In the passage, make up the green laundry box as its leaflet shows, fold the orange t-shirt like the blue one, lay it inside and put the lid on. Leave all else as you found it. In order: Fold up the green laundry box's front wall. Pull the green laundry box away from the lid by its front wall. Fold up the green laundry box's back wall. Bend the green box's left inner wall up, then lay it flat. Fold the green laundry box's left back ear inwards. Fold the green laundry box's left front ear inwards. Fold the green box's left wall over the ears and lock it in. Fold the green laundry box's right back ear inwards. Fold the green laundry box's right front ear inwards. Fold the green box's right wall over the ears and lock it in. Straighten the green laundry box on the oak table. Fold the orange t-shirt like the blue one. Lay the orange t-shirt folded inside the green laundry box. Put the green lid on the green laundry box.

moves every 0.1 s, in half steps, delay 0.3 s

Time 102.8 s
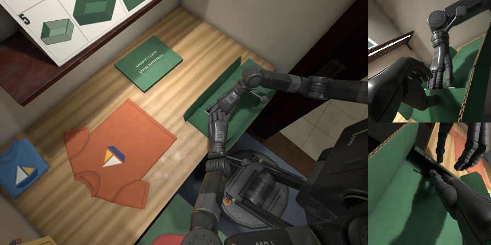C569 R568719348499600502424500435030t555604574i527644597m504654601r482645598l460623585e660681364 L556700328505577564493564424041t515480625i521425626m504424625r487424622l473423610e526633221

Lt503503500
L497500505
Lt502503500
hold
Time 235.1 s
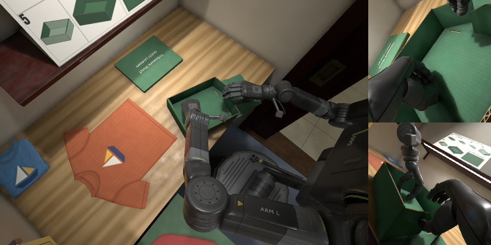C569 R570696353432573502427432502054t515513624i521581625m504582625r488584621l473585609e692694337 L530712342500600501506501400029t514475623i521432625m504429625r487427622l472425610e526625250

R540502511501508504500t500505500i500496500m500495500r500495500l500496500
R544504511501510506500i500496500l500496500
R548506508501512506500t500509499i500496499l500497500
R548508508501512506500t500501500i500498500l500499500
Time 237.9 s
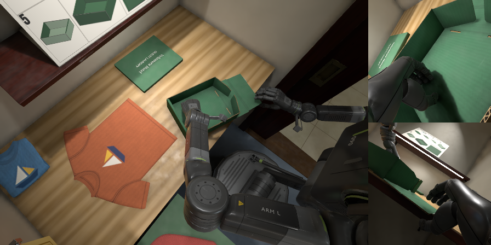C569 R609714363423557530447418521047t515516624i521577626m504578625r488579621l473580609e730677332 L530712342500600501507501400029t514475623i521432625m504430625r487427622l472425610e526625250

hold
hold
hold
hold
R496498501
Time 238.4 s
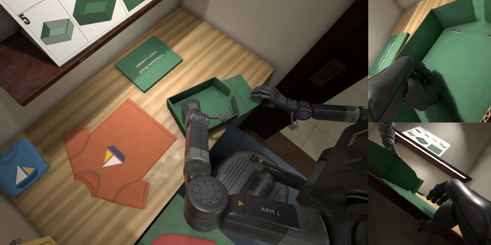C569 R605714365424557530447418521047t515516624i521577626m504578625r488579621l473580609e726680332 L530712342500600501507501400029t514475623i521432625m504430625r487427622l472425610e526625250

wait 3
R498498502
R498494502
R498490502
R496490503
R496490503
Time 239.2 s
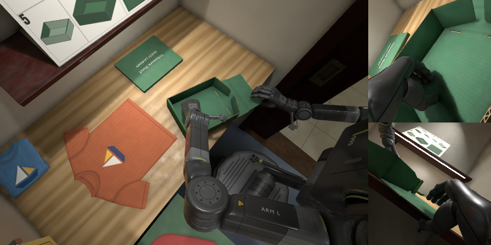C569 R605713365423557530447418521047t515516624i521577626m504578625r488579621l473580609e726680332 L530712342500600501507501400029t514475623i521432625m504430625r487427622l472425610e526625250

R496488503
R496488503
R496488503
R496488503
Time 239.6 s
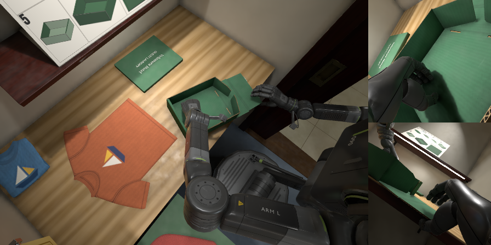C569 R605711365424557530447418521047t515516624i521577626m504578625r488579621l473580609e726680331 L530712342500600501507501400029t514475623i521432625m504430625r487427622l472425610e526625250

R496486503500498498500
R496486503
R496488503
R496488503
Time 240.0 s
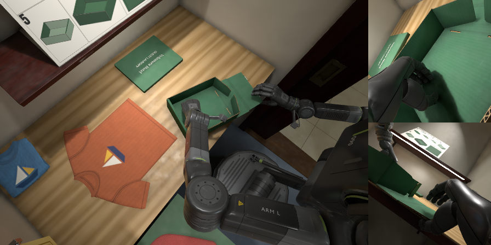C569 R605709365424557530447418521047t515516624i521577626m504578625r488579621l473580609e727679331 L530712342500600501507501400029t514475623i521432625m504430625r487427622l472425610e526625250

R496488503500498500500t500501501
R496488503
R494488503
R494488501
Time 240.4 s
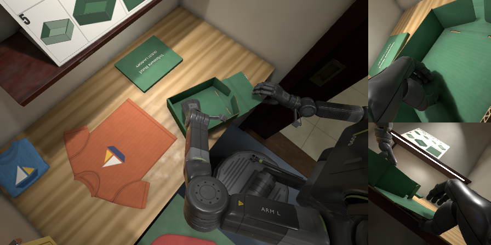C569 R605706365424558529446418521047t515515624i521577626m504578625r488579621l473580609e727679330 L530712342500600501507501400029t514475623i521432625m504430625r487427622l472425610e526625250

R494488501
R494488501500498500500
R494488503t500502499
R494488503
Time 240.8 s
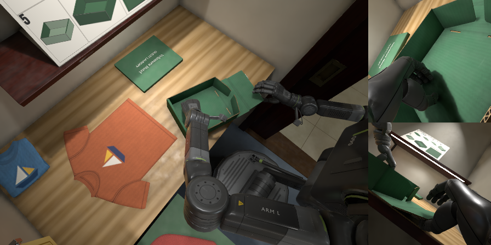C569 R604704365423558528446418520048t515515625i521577626m504578625r488579621l473580609e727679330 L530712342500600501507501400029t514475623i521432625m504430625r487427622l472425610e526625250

R494486503
R494488501
R494492501
hold
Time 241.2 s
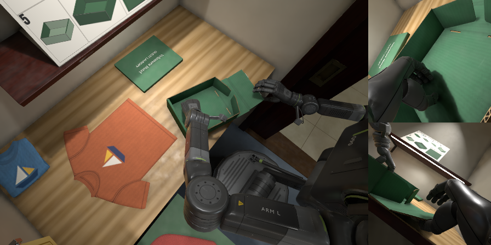C569 R604702365423557528446418519047t515516624i521577626m504578625r488579621l473580609e727679330 L530712342500600501507501400029t514475623i521432624m504430625r487427622l472425610e526625250

hold
hold
hold
R498502502t500501500i500494500m500495500r500495500l500496500
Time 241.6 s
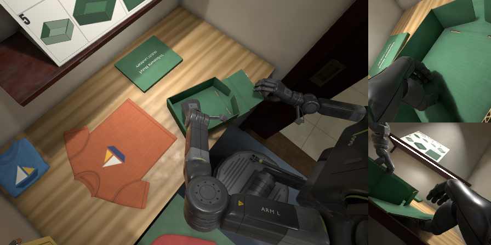C569 R603700365423557528446418519047t515516624i521577626m504578625r488579621l473580609e727679329 L530712342500600501507501400029t514475623i521432625m504430625r487427622l472425610e526625250

R500506500500498500500t500500501
R500510500t500499500m500495500l500496500
R500510500500500502500t500503500m500501500r500494500l500494500
R500510500500500502500t501510498i500497499m500500499
R500508500t502516498i500494499m500499499
R500508500t502516497i500493498m500497499
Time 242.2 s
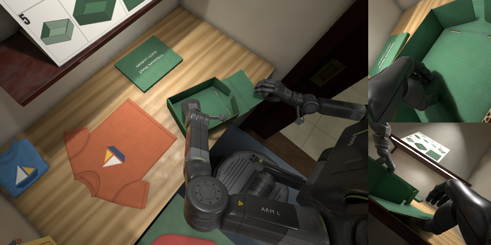C569 R604701365422557527446418519043t514515625i521572626m504573625r488574621l473576609e728678331 L530712342500600501507501400029t514475623i521432624m504430625r487427622l472425610e526625250

R500508498500500502500
R500508498t501511498i500494499m500494500r500495500l500495500
R498508500t500492502i500506502m500500501r500502500l500502500
R498508500500500500500t500489503m500501501
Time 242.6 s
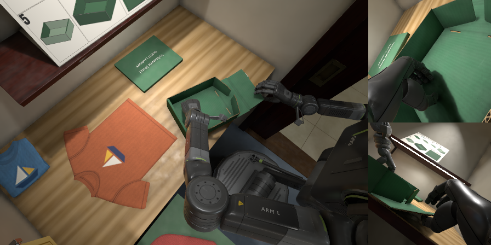C569 R605703365422556527447417518025t516528623i521565624m504572624r488569621l472572609e728678333 L530712342500600501507501400029t514475623i521432624m504430625r487427622l472425610e526625250

R500510500500500502500t500492502i500502501m500499500r500498500l500498500
R500510500t500499500i500496500m500495500r500496500
R500510500500500502500t500502500
R498508500t501504500i501500500m500501500r500496500l500496500
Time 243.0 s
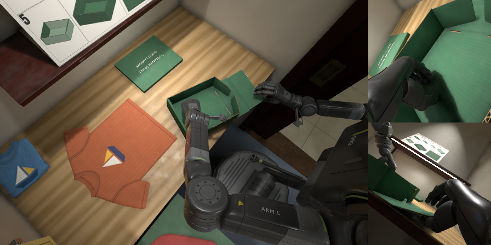C569 R605704364421555528448416518032t515522624i521569625m504570625r488570621l472572609e728678334 L530712342500600501507501400029t514475623i521432624m504430625r487427622l472425610e526625250

R498510500502500502500t501509498i500499499m500502499
R498510498t501515496i500495498m500500499
R498512498500500502500t502516496i499493498m500497499
R500510500i500495499
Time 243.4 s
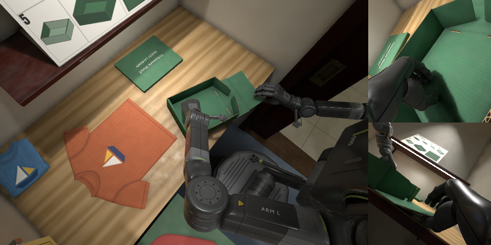C569 R605706364420554528449416518027t515524624i521565625m504567625r488564621l472566609e728677335 L530712342500600501507501400029t514475623i521432624m504430625r487427622l472425610e526625250

R500510500500500502500t501508498i500496499m500497500r500499500l500498500
R498508498t500503499i500498500
R498510498500500502500t500502500m500498500l500497500
R498510500500500502500t501500501i500500501
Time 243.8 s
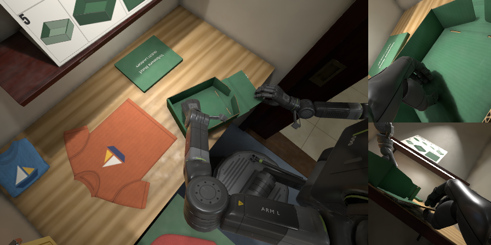C569 R606708364419552528451415517008t516539621i521559623m504565624r488563621l472565609e728677336 L530712342500600501507501400029t514475623i521432624m504430625r487427622l472425610e526625250

R498510500500500502500m500499500
R498510498500500502500t501504499i500498500m500498500r500498500
R498510498500500502500t501506498i500497499
R498508498500500502500t501508498i500495499m500497500l500497500
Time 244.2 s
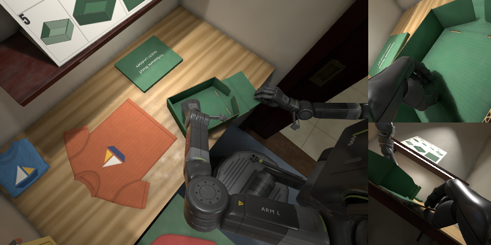C569 R606710364419551529452414516006t515539622i521557624m504563624r488562621l472562609e727678336 L530712342500600501507501400029t514475623i521432624m504430625r487427622l472425610e526625250

R498508498500500502500m500497500r500498499
R500510498500500502500t502508498i500495499
R498510498t502509497i500494498m500497499r500498499l501498500
R497508496500500502500i500493498m500497499r500499500l501498500
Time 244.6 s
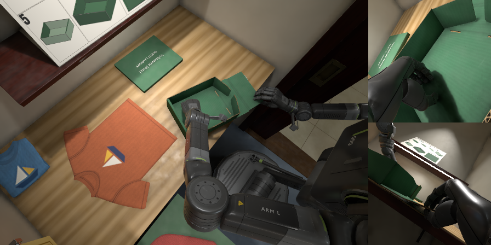C569 R606712363418549529454413516003t515541622i521556624m504560624r488562622l472560609e726678337 L530712342500600501507501400029t514475623i521432624m504430625r487427622l472425610e526625250

R497508496m500496499l500498500
R499510496t502510496
R499508496i499492497r500499500l500499500
Rt503510496
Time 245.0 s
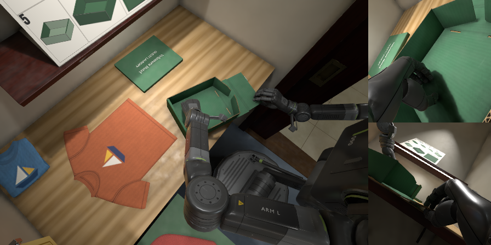C569 R606713363417547529455412516002t515541622i521556625m504559624r488560621l473557609e726678337 L530712342500600501507501400029t514475623i521432624m504430625r487427622l472425610e526625250

Rr500499500
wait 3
L499510492
L499490492
L499472496
